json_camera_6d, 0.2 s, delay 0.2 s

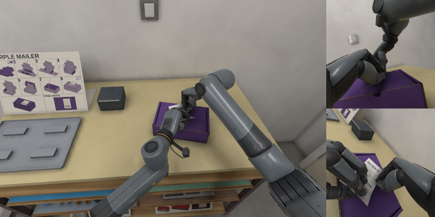R 105 3 714, -8 77 64, -53 -57 62, 0, tips 16 42 122, 24 50 124, 6 49 123, -13 51 120. L 93 39 650, 57 2 82, 4 100 -5, 0, tips 17 -38 123, 24 -51 125, 6 -52 124, -13 -52 121. Base. Camera 1444, 0 -71 -70
{"right": {"position": [0.105, 0.003, 0.714], "rotation": [-0.842, 0.290, -0.455, -0.533, -0.572, 0.623], "gripper": 0.000, "thumb": [0.016, 0.042, 0.122], "index": [0.024, 0.050, 0.124], "middle": [0.006, 0.049, 0.123], "ring": [-0.013, 0.051, 0.120]}, "left": {"position": [0.093, 0.039, 0.650], "rotation": [0.821, -0.061, -0.568, 0.040, 0.998, -0.048], "gripper": 0.000, "thumb": [0.017, -0.038, 0.123], "index": [0.024, -0.051, 0.125], "middle": [0.006, -0.052, 0.124], "ring": [-0.013, -0.052, 0.121]}, "base": [0.000, 0.000, 0.000]}

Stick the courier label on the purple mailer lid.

{"right": {"position": [0.106, 0.006, 0.717], "rotation": [-0.843, 0.287, -0.455, -0.532, -0.569, 0.627], "gripper": 0.000, "thumb": [0.020, 0.069, 0.109], "index": [0.023, 0.034, 0.116], "middle": [0.006, 0.042, 0.120], "ring": [-0.013, 0.051, 0.120]}, "left": {"position": [0.093, 0.037, 0.650], "rotation": [0.820, -0.061, -0.569, 0.040, 0.998, -0.049], "gripper": 0.000, "thumb": [0.017, -0.037, 0.123], "index": [0.024, -0.053, 0.125], "middle": [0.006, -0.054, 0.124], "ring": [-0.013, -0.054, 0.121]}, "base": [0.000, 0.000, 0.000]}
